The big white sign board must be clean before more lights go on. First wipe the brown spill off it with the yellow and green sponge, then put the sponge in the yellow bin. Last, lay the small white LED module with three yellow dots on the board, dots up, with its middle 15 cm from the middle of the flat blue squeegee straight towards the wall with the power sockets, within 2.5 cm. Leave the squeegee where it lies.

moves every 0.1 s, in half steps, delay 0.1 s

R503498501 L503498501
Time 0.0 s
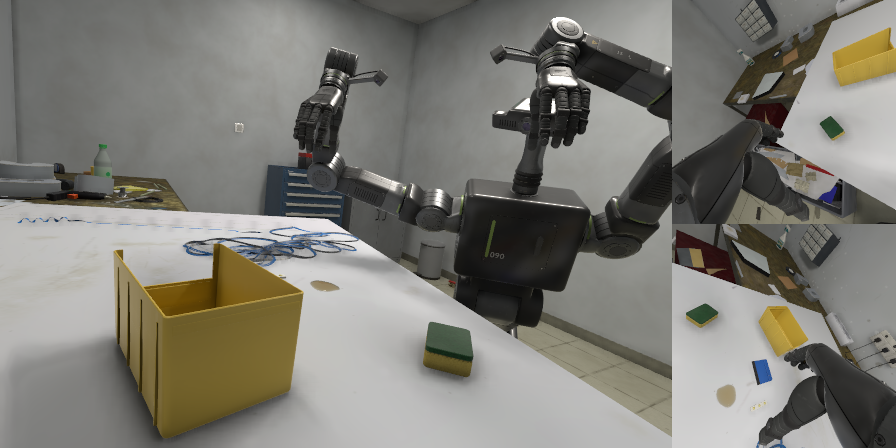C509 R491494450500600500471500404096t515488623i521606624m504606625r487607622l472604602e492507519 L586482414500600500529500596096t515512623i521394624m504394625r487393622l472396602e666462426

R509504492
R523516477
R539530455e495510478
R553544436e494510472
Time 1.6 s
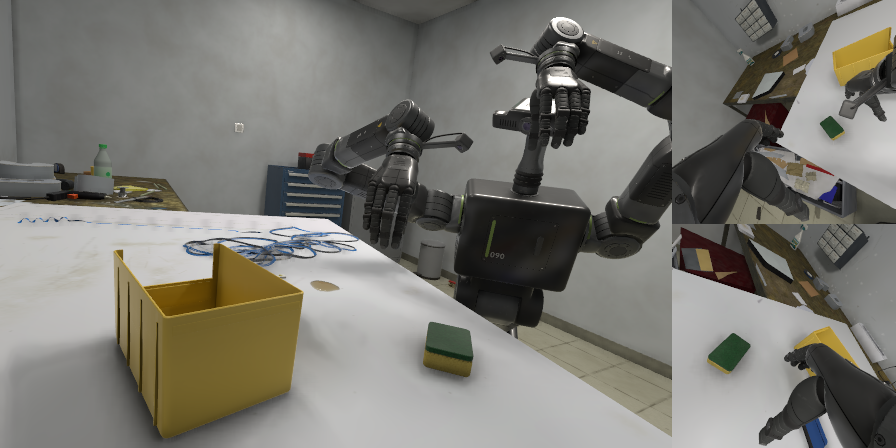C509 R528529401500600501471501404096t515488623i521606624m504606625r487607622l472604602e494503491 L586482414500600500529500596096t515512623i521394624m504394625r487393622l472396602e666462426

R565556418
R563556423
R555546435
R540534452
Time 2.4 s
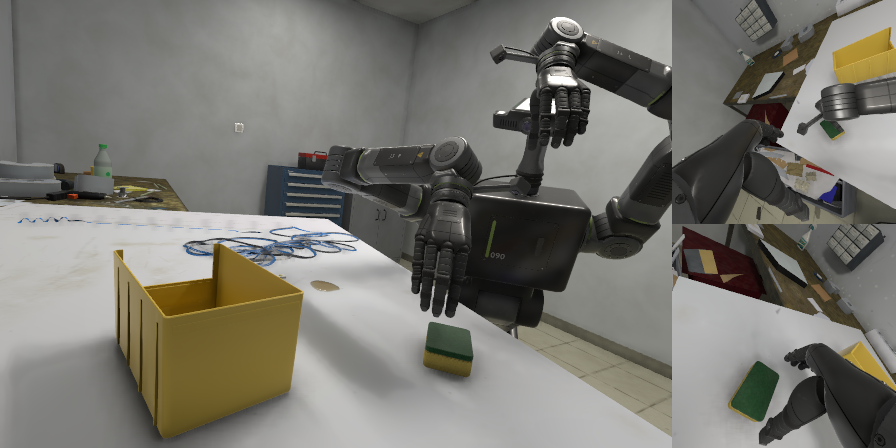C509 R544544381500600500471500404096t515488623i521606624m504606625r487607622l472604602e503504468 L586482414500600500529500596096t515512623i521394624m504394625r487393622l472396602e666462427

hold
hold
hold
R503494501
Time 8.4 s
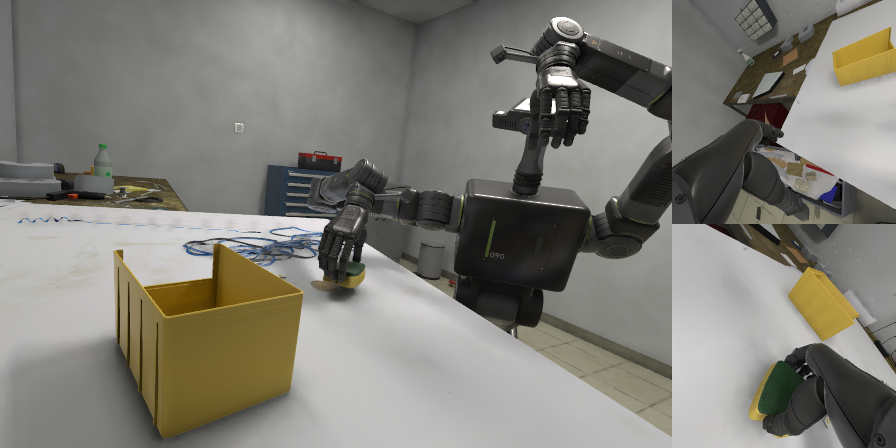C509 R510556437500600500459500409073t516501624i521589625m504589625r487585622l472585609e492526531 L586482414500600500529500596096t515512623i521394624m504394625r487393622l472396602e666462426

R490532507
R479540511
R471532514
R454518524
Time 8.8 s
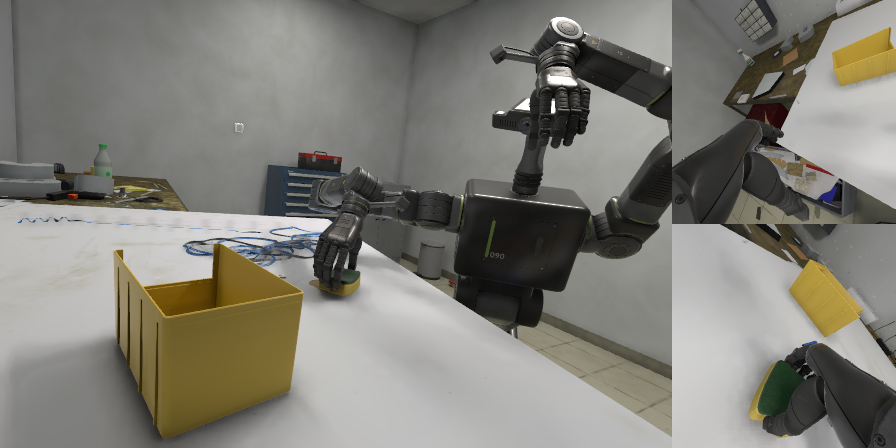C509 R507562438500600500459500409073t516501624i521590625m504589625r487585622l472585609e493527534 L586482414500600500529500596096t515512623i521394624m504394625r487393622l472396602e666462426

R439508530e516522543
R432502534e516524543
R441500530e514520533
R470498517e509508516
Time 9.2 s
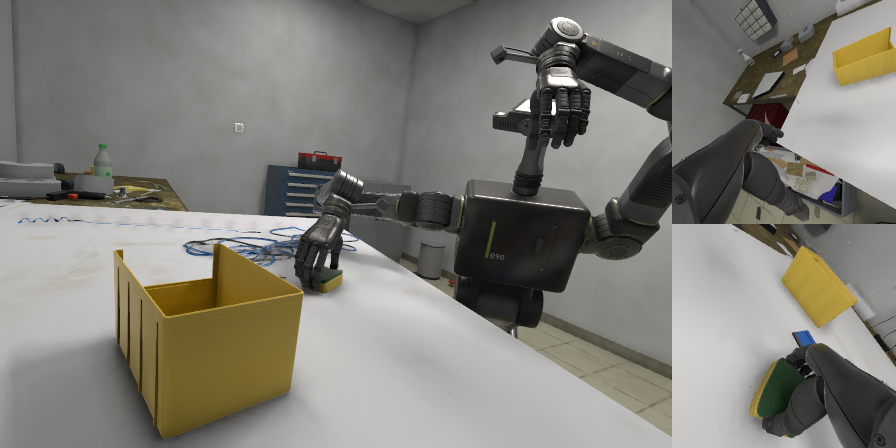C509 R496563443500600500459500409074t516501624i521590625m504589625r487585621l472585609e495531541 L586482414500600500529500596096t515512623i521394624m504394625r487393622l472396602e666463426

R503500501e500500500
R539500483
R562500473
R572498469
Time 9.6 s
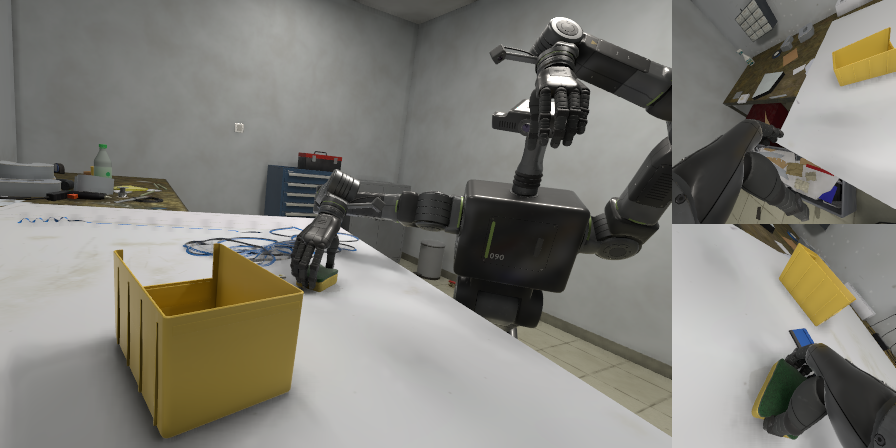C509 R497563442500600500459500409073t515501624i521590625m504589625r487585621l472585609e496531542 L586482414500600500529500596096t515512623i521394624m504394625r487393622l472396602e666463426

R565498474
R534498488
R501498502
R465498519
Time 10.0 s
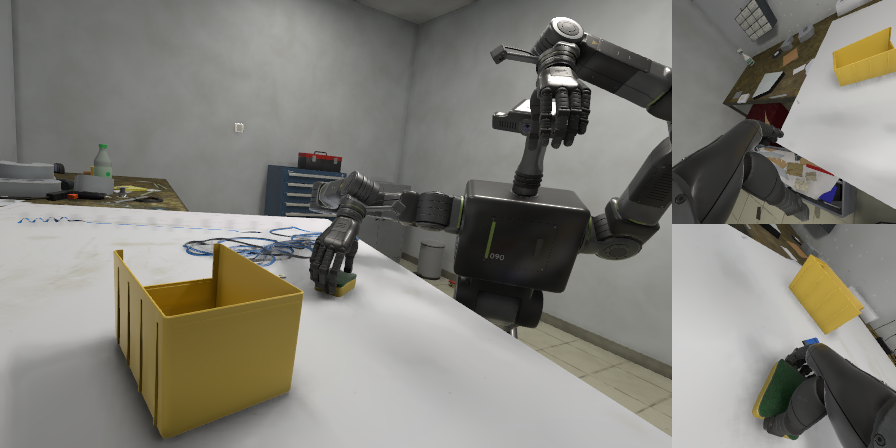C509 R506563438500600500459500409073t515501624i521590625m504589625r487585621l472585609e493529535 L586482414500600500529500596096t515512623i521394624m504394625r487393622l472396602e666463426

R443498529
R435498532
R445492528e514518529 Le498498501
R464474518
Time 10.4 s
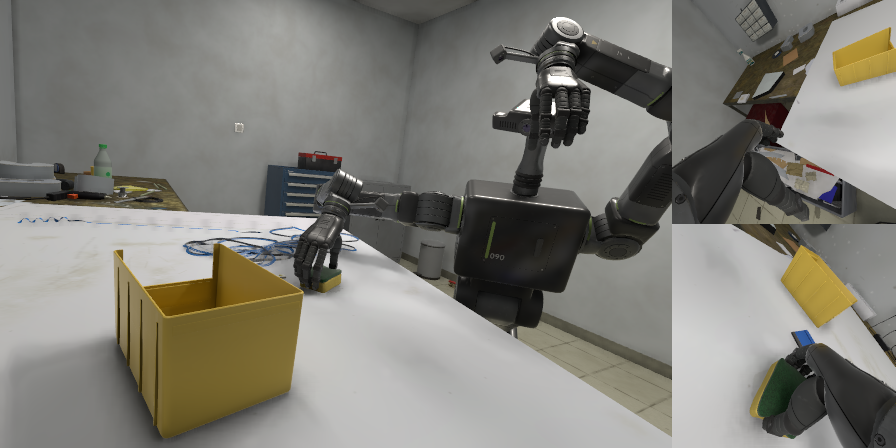C509 R496563443500600500459500409074t516501624i521590625m504589625r487585621l472585609e496531541 L586482414500600500529500596096t515512623i521394624m504394625r487393622l472396602e666463426

R482456503500502500500
R489446479501508502500
R486448456501514502500
R477456431500522500500
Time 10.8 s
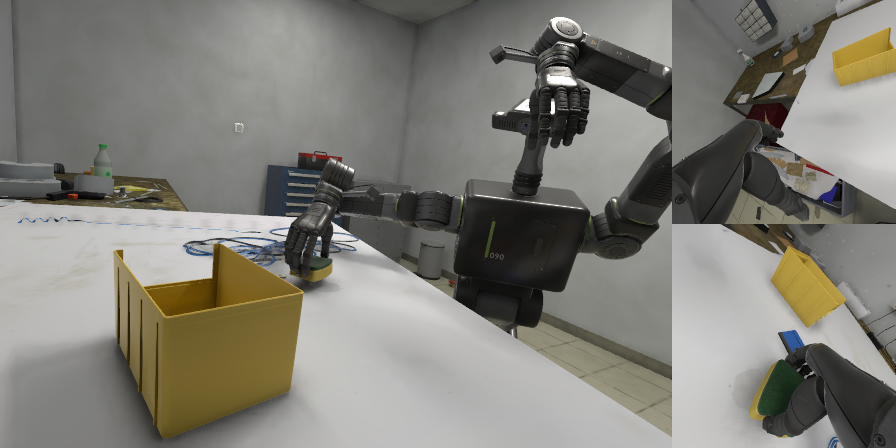C509 R491556442500600500456500410074t516501624i521590625m504589625r487585621l472585609e495531541 L586482414500600500529500596096t515512623i521394624m504394625r487393622l472396602e666463426

R472466419500526500500
R475474426498524501500
R483482444499518503500
R493490473
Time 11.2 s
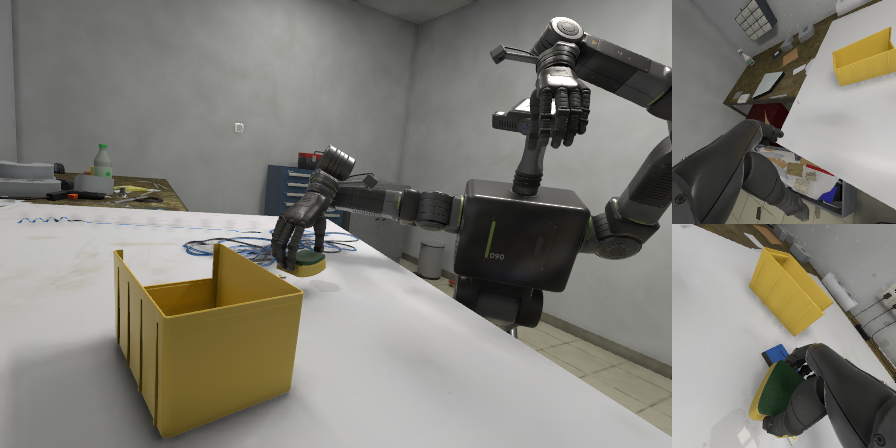C509 R486550428500600500443500418074t516501624i521590625m504589625r487585621l472585609e490524525 L586482414500600500529500596096t515512623i521394624m504394625r487393622l472396602e666463426

R498494490
R502496499500502500500
hold
hold
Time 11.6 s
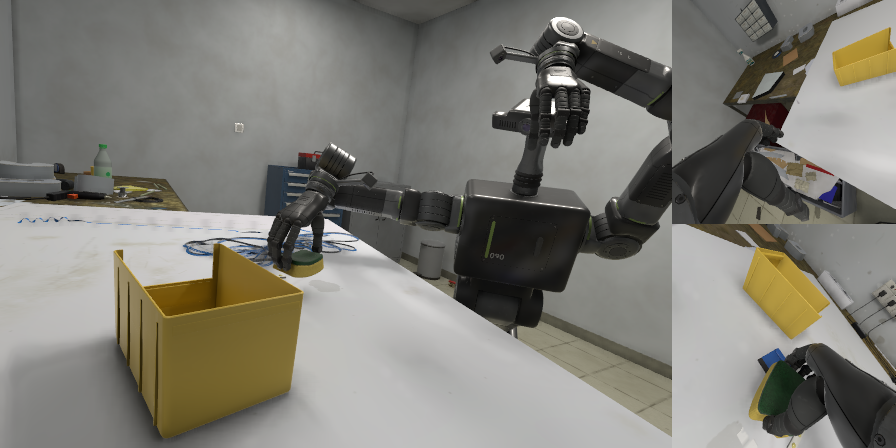C509 R485550426500600500441500419074t516501624i521590625m504589625r487585621l472585609e490523521 L586482415500600500529500596096t515512623i521394624m504394625r487393622l472396602e666463427

hold
R502494504 L502502499e490512487
R502492504498500501500e500506500 L501512497e475542463
Re498520496 L501526497e461570445
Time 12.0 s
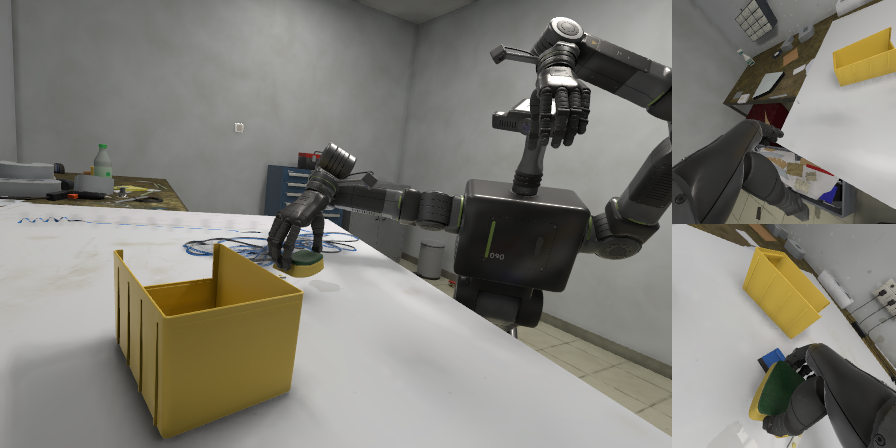C509 R485549426500600500441500420074t516501624i521590625m504589625r487585621l472585609e490523521 L586482414500600500529500596096t515512623i521394624m504394625r487393622l472396602e666463426

Re495534489 L500536496502500499500e455586445
R502498499e496542485 L501536497e467570464
R503496501e495542483 L503530501e481550482
R503496503e496534485 L506520508e494526496
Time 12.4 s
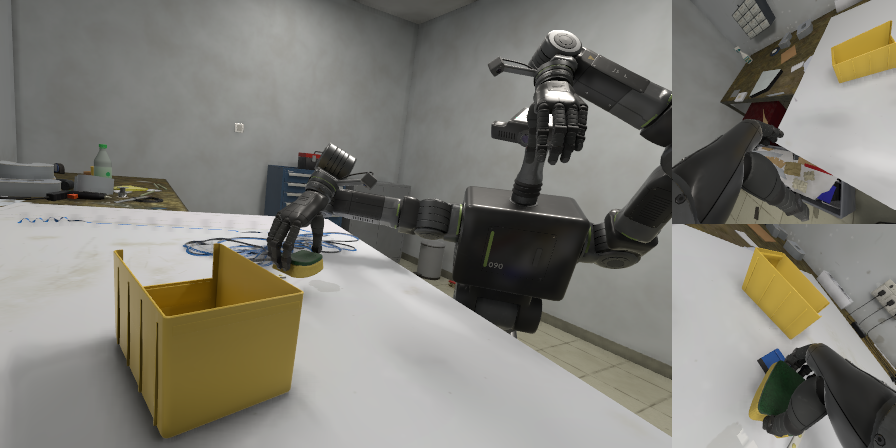C509 R485550426500600500440500420074t516501624i521590625m504589625r487585621l472585609e489528520 L585489413500600501529499596096t515512623i521394624m504394625r487393622l472396602e659477416

R503498503e497522488 L507508510498500501500e499512503
R503496503 L507498510
hold
R503498501
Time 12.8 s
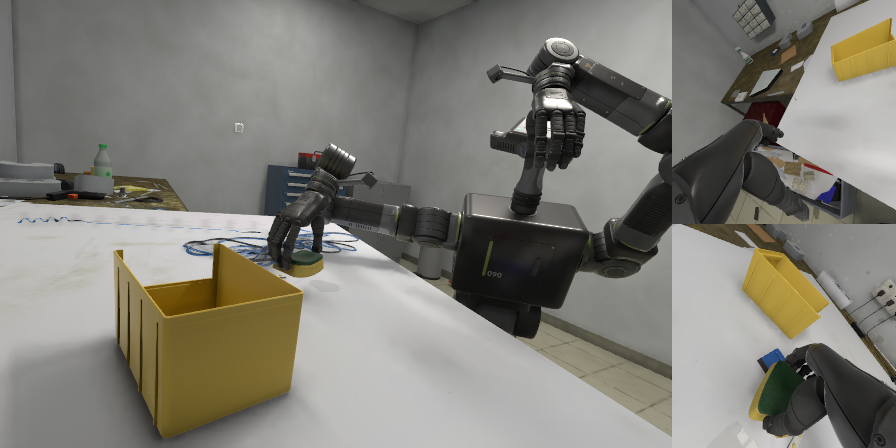C509 R485550426500600500440499420074t516501624i521590625m504589625r487585621l472585609e489533518 L586491414500600500529500596096t515512623i521394624m504394625r487393622l472396602e659480416

hold
hold
R501488491500506496500
R498476481499512492500
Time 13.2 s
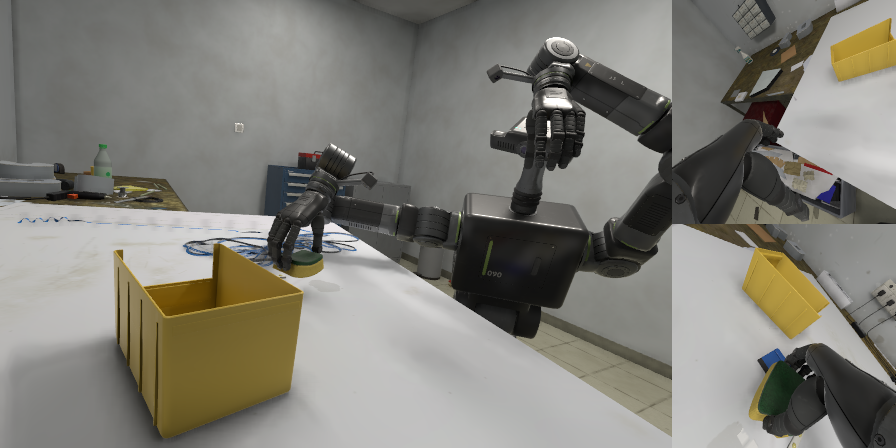C509 R485550426500600500440500420074t516501624i521590625m504589625r487585621l472585609e489533518 L586491414500600500529500596096t515512623i521394624m504394625r487393622l472396602e659480416

R495460467494522487500
R491452458493528483500
R488448451490532482500
R486446447489532481500
